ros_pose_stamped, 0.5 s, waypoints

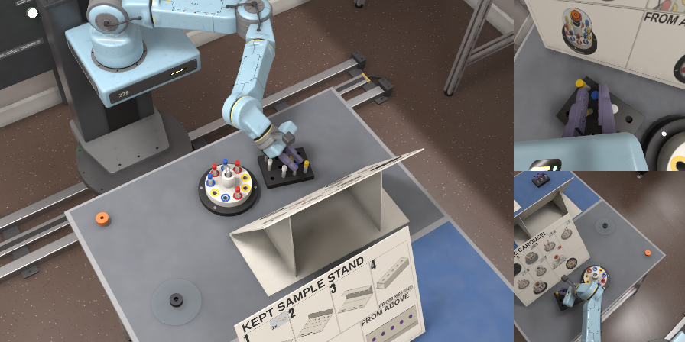R 712 200 66, 70 39 -60, 48 -88 0, 16. Camera 1476 -425 1445, -47 32 -82, 52 85 3
pose: {position: {x: 0.7119, y: 0.1995, z: 0.0657}, orientation: {x: -0.866, y: -0.223, z: -0.433, w: 0.111}}
gripper: {position: 0.0163}

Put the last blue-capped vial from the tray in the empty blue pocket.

pose: {position: {x: 0.7113, y: 0.2000, z: 0.0627}, orientation: {x: -0.866, y: -0.224, z: -0.433, w: 0.111}}
gripper: {position: 0.0003}
